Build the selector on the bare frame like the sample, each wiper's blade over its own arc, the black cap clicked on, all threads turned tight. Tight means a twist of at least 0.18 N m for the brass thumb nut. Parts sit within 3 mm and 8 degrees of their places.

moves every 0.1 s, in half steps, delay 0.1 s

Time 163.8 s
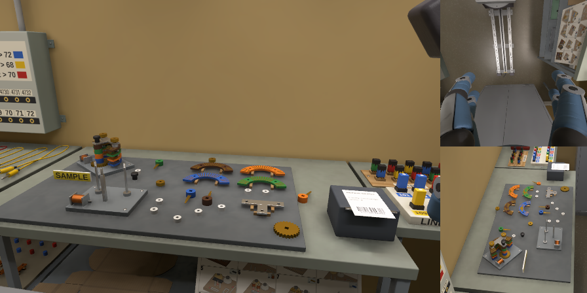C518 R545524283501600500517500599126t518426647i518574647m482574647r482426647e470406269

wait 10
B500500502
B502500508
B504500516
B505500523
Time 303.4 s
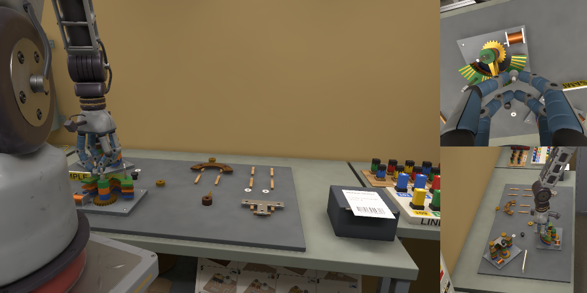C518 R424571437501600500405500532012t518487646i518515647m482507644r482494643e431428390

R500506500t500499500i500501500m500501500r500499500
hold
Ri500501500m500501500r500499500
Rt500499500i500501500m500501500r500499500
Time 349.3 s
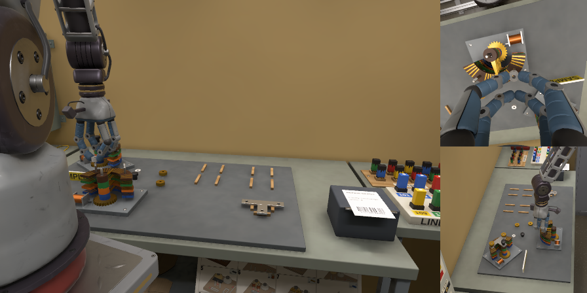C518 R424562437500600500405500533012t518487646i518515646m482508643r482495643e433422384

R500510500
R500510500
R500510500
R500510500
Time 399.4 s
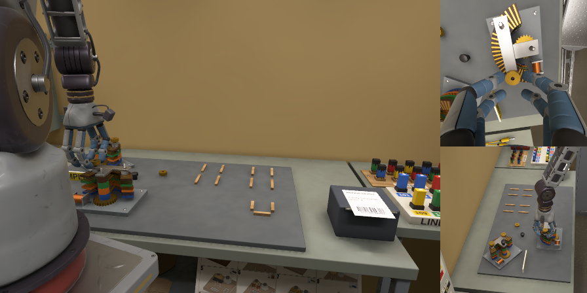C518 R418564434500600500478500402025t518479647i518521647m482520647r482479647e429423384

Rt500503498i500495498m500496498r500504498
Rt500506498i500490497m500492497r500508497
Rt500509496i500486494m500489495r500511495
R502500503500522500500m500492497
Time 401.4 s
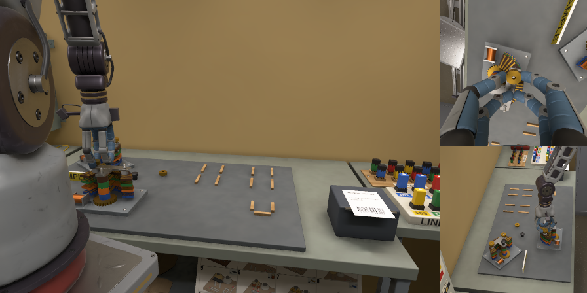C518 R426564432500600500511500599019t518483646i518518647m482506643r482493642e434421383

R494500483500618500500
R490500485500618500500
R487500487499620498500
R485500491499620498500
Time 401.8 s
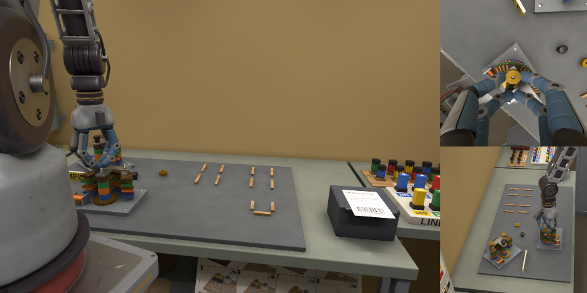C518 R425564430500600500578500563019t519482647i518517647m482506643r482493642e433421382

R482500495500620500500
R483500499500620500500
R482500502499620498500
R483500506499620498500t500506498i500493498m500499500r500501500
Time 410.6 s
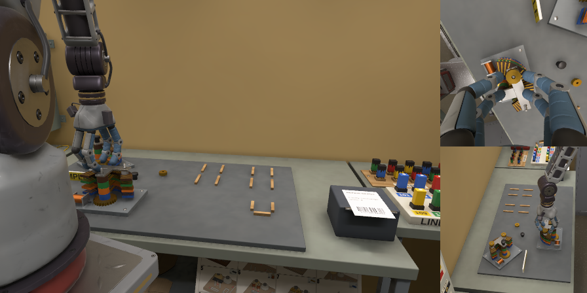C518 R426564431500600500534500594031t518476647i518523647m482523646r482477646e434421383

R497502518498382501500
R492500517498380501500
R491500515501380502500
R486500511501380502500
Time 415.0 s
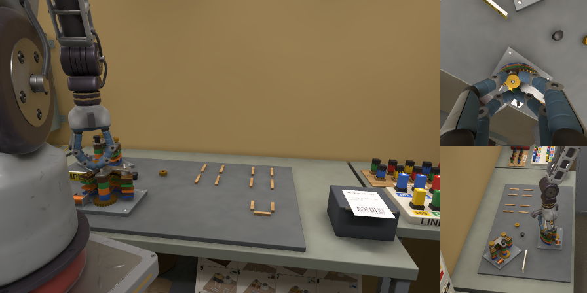C518 R423564430499600501589500546015t519484646i518515646m482506643r482493643e432421382

R506500491497500499500t500507497i500492497m500498499r500502499
R510500486496494498500t500502499i500498499m500499500r500501500
R512500490496466498500t499500500i500501500m500501500r500499500
R513502494497436499500t499500500m500506504r500495504
R513502501498422501500t499506498i500493498m500500501r500500501
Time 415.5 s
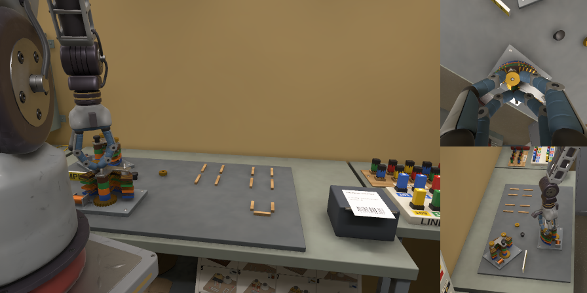C518 R425564429500600500580500560021t519481647i518517646m482507643r482492644e433421382

R510502505498426501500t499517493i500478491m500485493r500516493
R506500506498452501500t499527487i500465481m500471482r500529482
R503500501t499528485i500463478m500472481r500529481
Rt500528486i500463478m500473482
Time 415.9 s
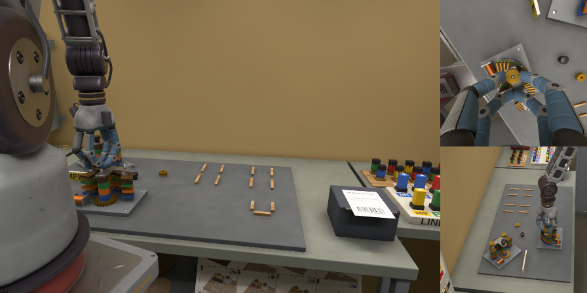C518 R426564430500600499549501587018t519483646i518516646m482505643r482495643e434421383

Rm500473483
hold
R499500498500506500500
R499500498500512500500
R501500497500516500500
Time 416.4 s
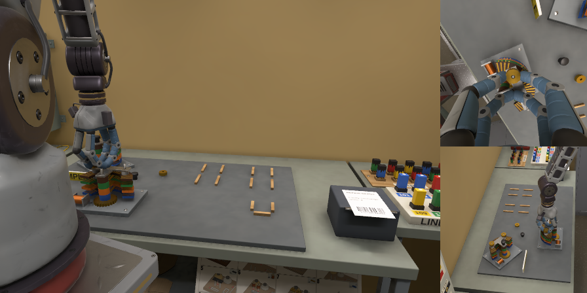C518 R426565430500600499551501586017t519483646i518517646m482505643r482495643e434421383

R501500497500516500500t499521491i499469485m500480489r500520489
R499500498500516500500t499522490i499469484m500479488r500521488
R499500498500516500500t500525488i499465481m500476485r500524485
R499500498500516500500t500527486i499462478m500473482r500528482
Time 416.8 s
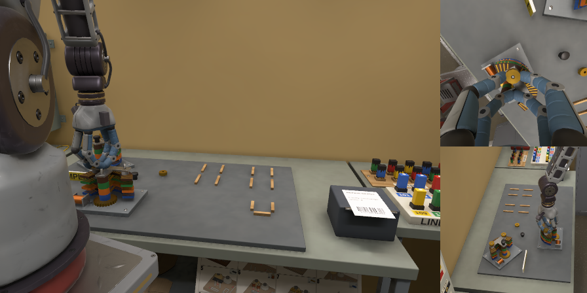C518 R426565429500600499561501579018t518483646i518516646m482505643r482495643e434421382

R499500498500516500500i499462478
R499500498499516498500i499463478r500527482
R499500498499516498500i499463478
R499500498500516500500i499463478
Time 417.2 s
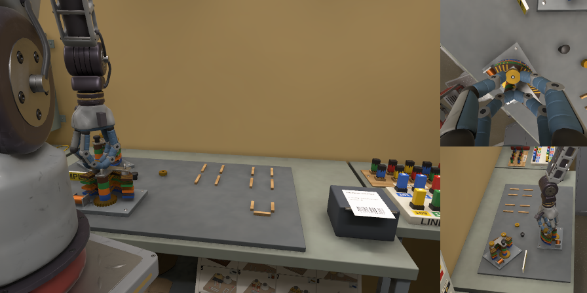C518 R426565429500600499570501571017t519483646i518516646m482505643r482495643e433421382

R499500498500516500500t500525488i498466481m500476485r500524485
R499500498500514500500t500526487i498464480m500474484r500526484
R499500498502514499500t500527486i498463478m500473482r500527482
R499500498502516499500i498463478
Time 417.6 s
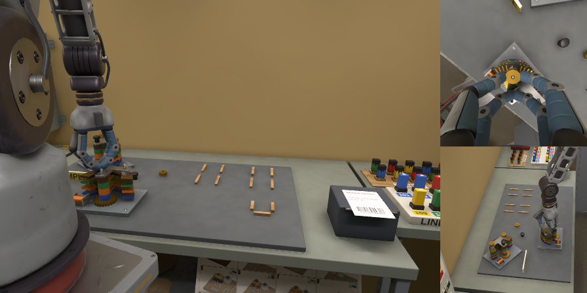C518 R425565429500600499577501564017t519483646i518516646m482505643r482495643e433421382

R499500498500516500500i498463478
R499500498500516500500i498463478
R499500498500516500500i498463478
R499500498500516500500i498463478
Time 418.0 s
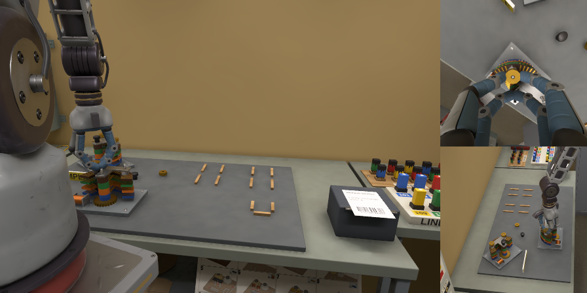C518 R425565428500600499584500555017t519483646i518516646m482505643r482495643e433421382

R499500498500516500500i498463478
R499500498500516500500i498463478
R499500498500516500500i497463478
R499500498500516500500i497463478
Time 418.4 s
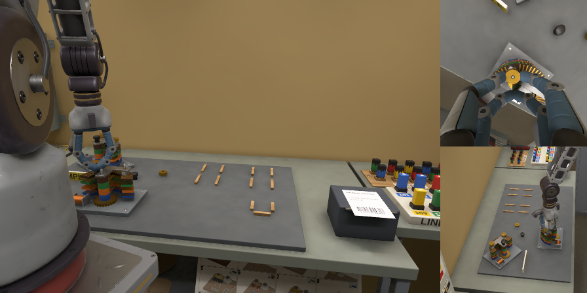C518 R424565428500600499590500543017t519483646i518516646m482505643r482495643e433421382

R499500498499516498500i497463478
R497500499499516498500i497463478
R497500499500516500500i497463478
R499500498500516500500i497463478
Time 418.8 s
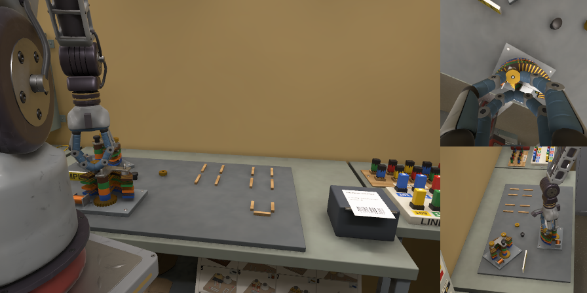C518 R424565428500600499594500533017t519483646i518516646m482505643r482495643e432421382

R500500500500516500500i497463478
R500500500500516500500i497463478
R499500498500516500500i497463478
R497500499500516500500i497463478
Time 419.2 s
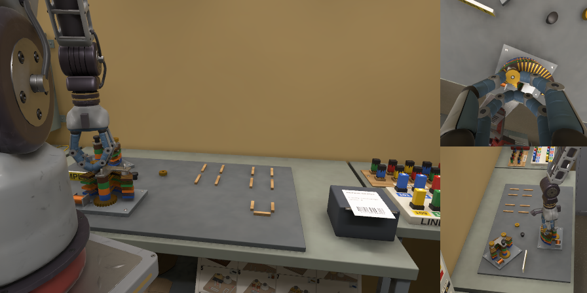C518 R423565428500600499598500522017t519482646i518516646m482505643r482495643e432421382

R498500501500516500500i496463478
R500500500501516497500i496463478
R500500500501516497500i496463478
R498500501500516500500i496463478
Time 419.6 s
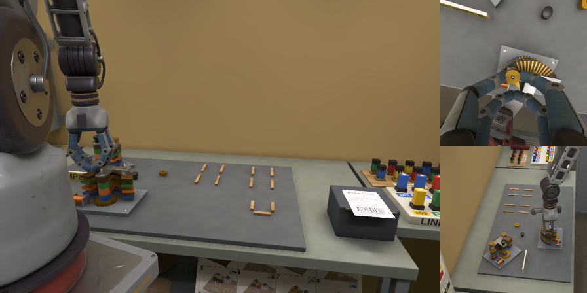C518 R423565428501600499600499509017t519483646i518516646m482505643r482495643e431421382

R498500501500516500500i496463478
R500500500500516500500i496463478
R500500500500516500500i496463478
R498500501500516500500t501528486i496463478
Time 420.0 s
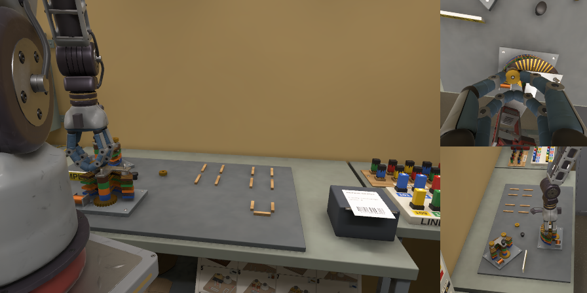C518 R422565428500600499600500499017t518482646i518516646m482505643r482495643e431421382

R498500501500516500500i496463478
R498500501500516500500i495463478
R498500501502516499500i495463478
R498500501501516497500i495463478
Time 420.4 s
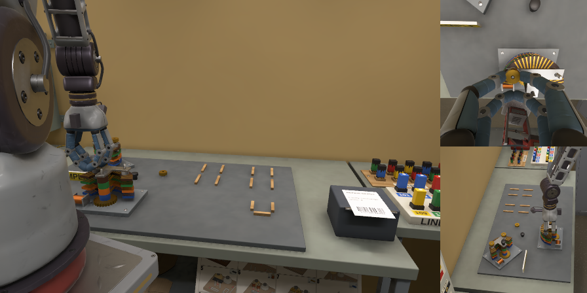C518 R422565427500600499599500487017t519483646i518516646m482505643r482495643e431421382

R498500501499516498500i495463478
R499500503500516500500i495463478
R499500503500516500500i495463478
R498500501500516500500i495463478
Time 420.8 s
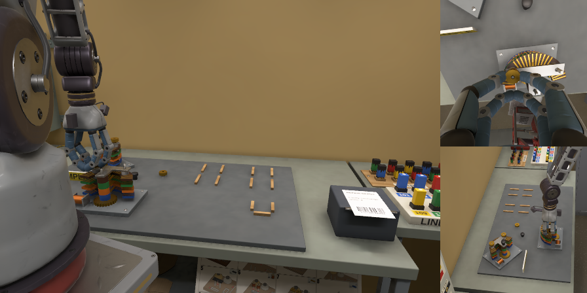C518 R421565428500600499597500476017t520482646i518516646m482505643r482495643e431421382

R498500501500516500500i495463478
R499500503500516500500i495463478
R499500503500516500500i495463478
R499500503502518499500i495463478
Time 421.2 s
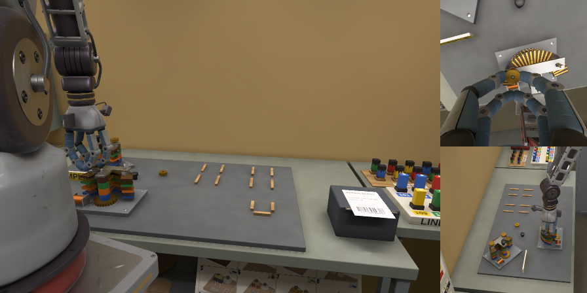C518 R421565428500600499593500463017t519482646i518516646m482505643r482495643e431421382

R499500503501518497500i495463478
R499500503499516498500i495463478
R499500503500516500500i495463478
R499500503500516500500i495463478
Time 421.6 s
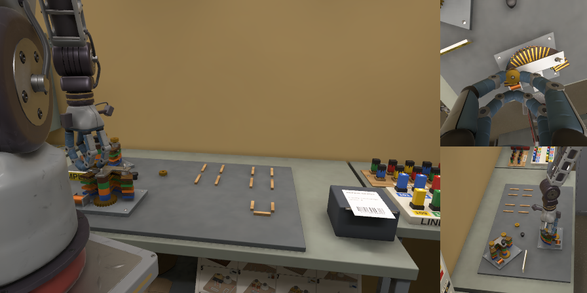C518 R420565428500600499588499453017t519483646i518516646m482505643r482495643e430421382

R501500502500516500500i495463478
R501500502500516500500i495463478
R499500503502516499500i495463478
R499500503501516497500i495463478
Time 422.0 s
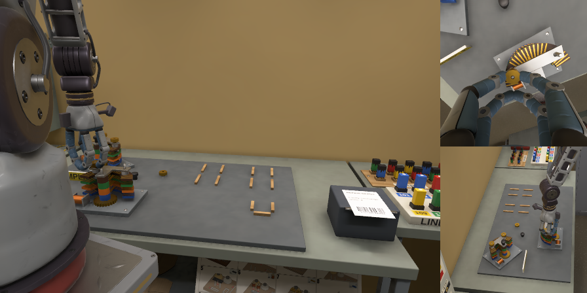C518 R420565428500600499582500443017t519482646i518516646m482505643r482495643e430421382

R501500502499516498500i495463478
R501500502500516500500i495463478
R499500503500516500500i495463478
R500500500500496500500i495463478
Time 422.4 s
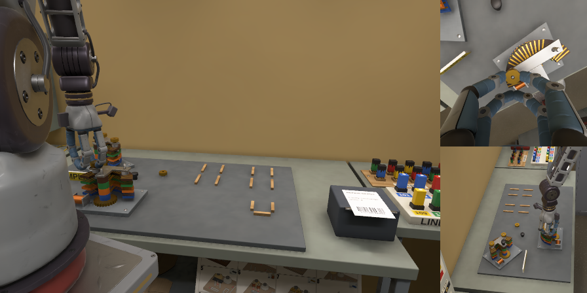C518 R419565429500600499574500433017t519482646i518516646m482505643r482495643e430421382

R502500499i495463478
Ri495463478
Ri495463478
Ri495463478
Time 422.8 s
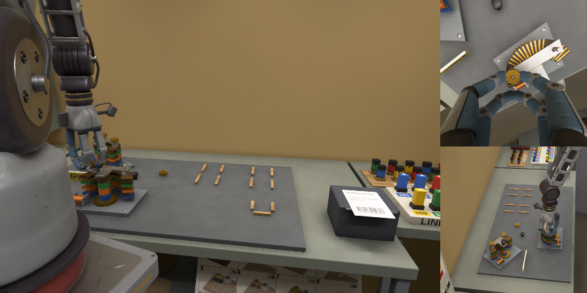C518 R419565428500600499576500435017t520483646i518516646m482505643r482495643e430421382

Ri495463478
R503500501500498500500t500518492i497474488m500481490r500519489
R502500499500494500500t500504499i499493498m500495498r500505498
R502500499500490500500t500499500i500501500m500501500r500499500
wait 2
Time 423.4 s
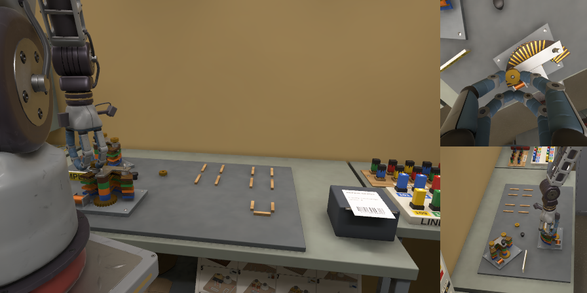C518 R419564428500600499579500438020t520481647i518517646m482506644r482494644e430421382

Rt500500499i500500499m500500499r500500499
Rt500497500i500503500m500503500r500497500
Rt499494499i500507500m500511501r500490501
R504500500500472500500t499494500m500513502r500487502
R511500498498432501500t499500500i500501501m500508503r500491503
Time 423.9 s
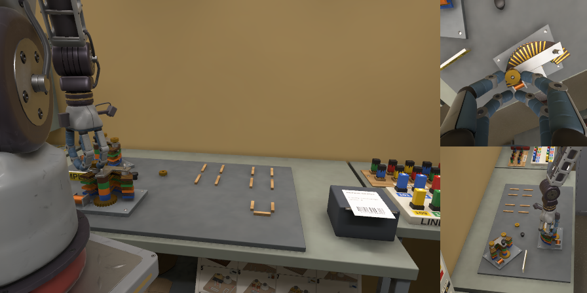C518 R420565428500600499579500439028t520477646i518521646m482511644r482489644e430421382

R514500496498406501500t499506500i500495500m500500502r500501502
R515500497501398502500t500509500i500491500m500495501r500503501
R512500500501422502500t500510500i500490500m500496500r500505500
R507500500498464501500t500499500i500496500m500496500r500505500
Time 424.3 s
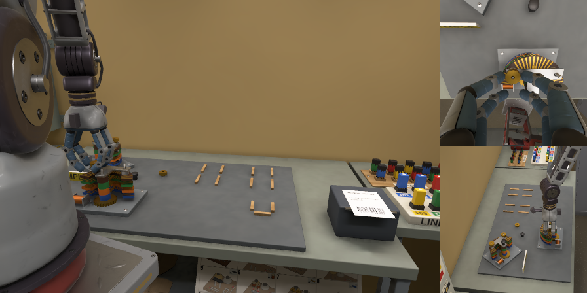C518 R422565428500600499600500497023t518480646i518519646m482516646r482484647e431421382

Rt500506497i500492497m500493497r500508497
R500502500t500516492i500478489m500479490r500521489
Rt500526487i500467481m500469481r500531481
Rt500527487i500465480m500473483r500526483
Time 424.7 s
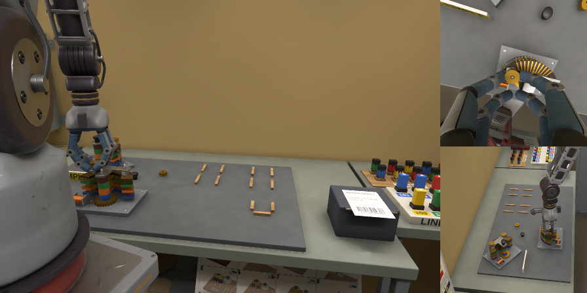C518 R423565428500600499599500513019t519481646i518516646m482507643r482494643e432421382

R500500500500502500500
R498500501502508499500r500525484
R497500499502514499500
R497500499500516500500
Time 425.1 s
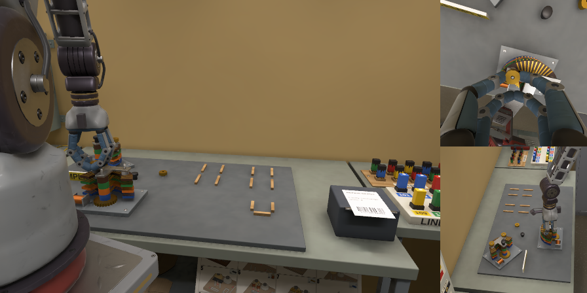C518 R423565428500600499599500510017t519482646i518516646m482505642r482495642e432421382

R498498501500516500500
R498500501500516500500
R497500499500516500500
R497498499500516500500
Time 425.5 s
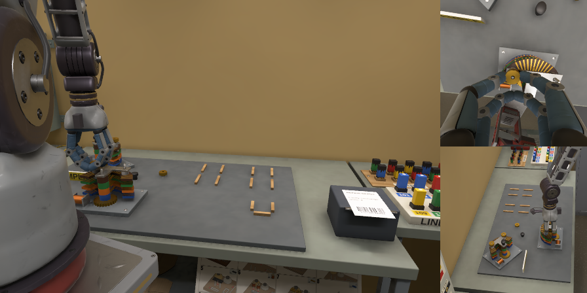C518 R422565428500600499600500497017t519482646i518516646m482505642r482495642e431421382

R498500501500516500500
R498500501500516500500
R498498501500516500500
R498500501500516500500
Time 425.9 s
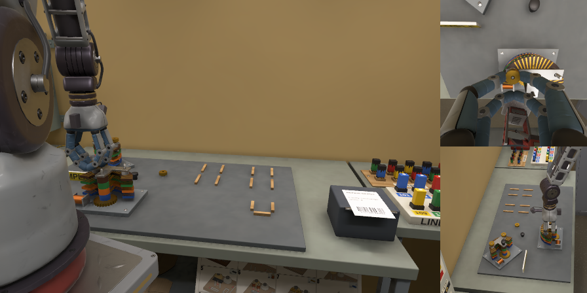C518 R422565428500600499599500485017t519482646i518516646m482505642r482495642e431421382

R498500501500516500500
R498498501500516500500
R498500501500516500500
R498500501502516499500
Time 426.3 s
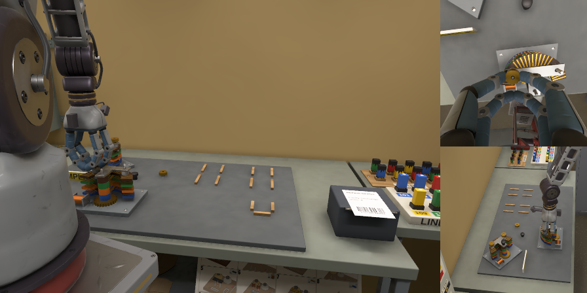C518 R421565428500600499597500474017t519482646i518516646m482505642r482495642e431421382

R498500501502516499500
R498500501500516500500
R498498501500516500500
R498500501500516500500
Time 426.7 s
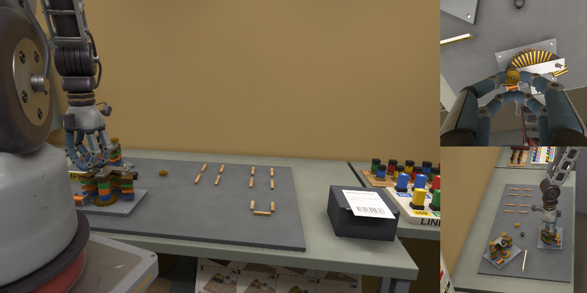C518 R421565428500600499593500463017t519482646i518516646m482505642r482495642e430421382

R498500501500516500500
R498498501499518498500
R498500501499518498500
R498500501500516500500
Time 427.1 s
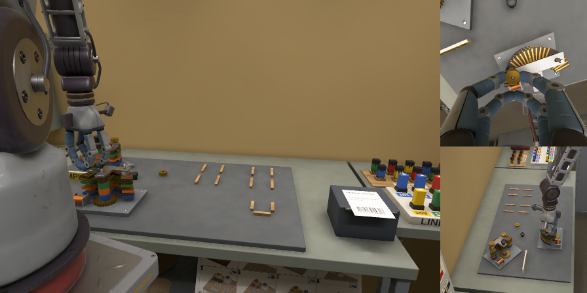C518 R420565428500600499587499451017t518482646i518516646m482505642r482495642e430421382

R498498501500516500500
R498500501502516499500
R499500503502516499500
R499498503500516500500
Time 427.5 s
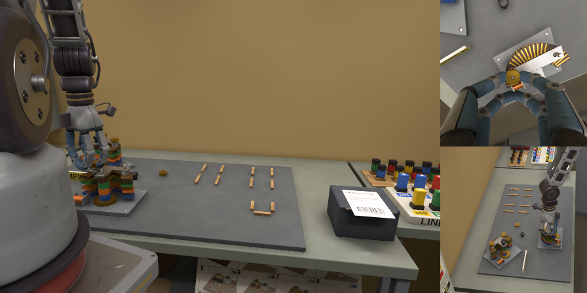C518 R420565428500600499581499442017t518482646i518516646m482505642r482495642e430421382

R499500503500516500500
R499500503500516500500
R498498501500516500500
R499498503500518500500
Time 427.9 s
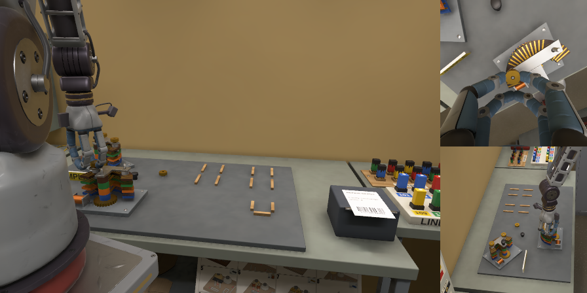C518 R419565429500600499574499433017t518482646i518516646m482505642r482495642e430421382

R499500503500518500500
R499500503500516500500
R499498503501514497500
R499500503501512497500
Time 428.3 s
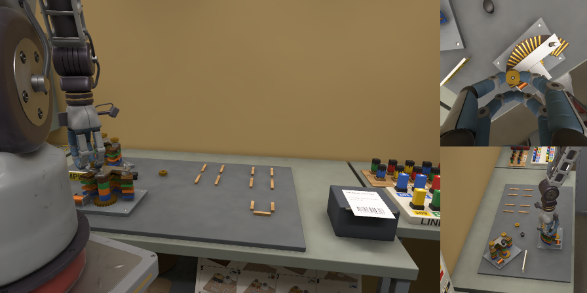C518 R419565429500600499565499424017t518482646i518516646m482505642r482495642e429421382

R501500502500508500500
R501498502500506500500
R501498502500506500500
R501500502500506500500
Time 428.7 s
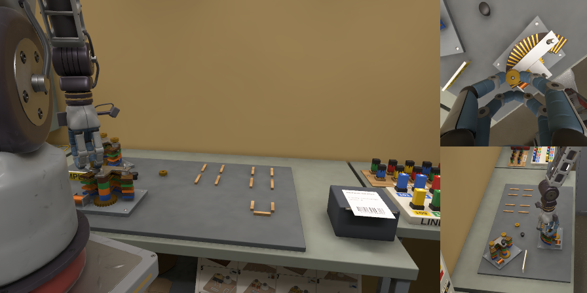C518 R419565429501600499561499421017t518482646i518516646m482505642r482495642e429422382

R501500502500506500500
R499498503500510500500
R499498503500514500500
R499500503500516500500
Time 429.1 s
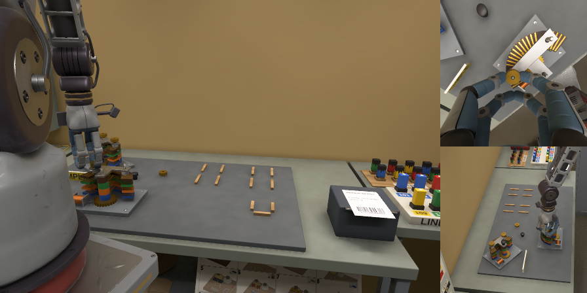C518 R419565430500600499557499418017t518483646i518516646m482505642r482495642e429422383

R499500503502518499500t500525488i500464479
R499498503502518499500
R499498503500514500500
R501500502500508500500
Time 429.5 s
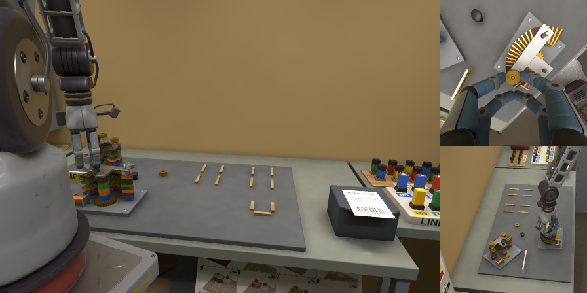C518 R418565430500600499546499411017t518483646i518516646m482505642r482495642e429422383

hold
hold
R500498500500496500500t501518492i500474487m500482490r500518490
R502498499500490500500t500505498i500492497m500494497r500506497
